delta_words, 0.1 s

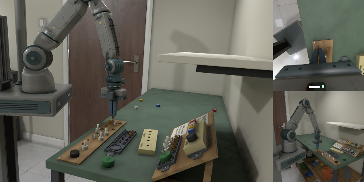R -93 317 972, 1 100 0, 95 -1 -31, 5. Base. Camera 1164, 1 20 98, 100 -6 0

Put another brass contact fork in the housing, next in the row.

R right 4 up 22 near 9 tipaway 0 close 5 B500500500
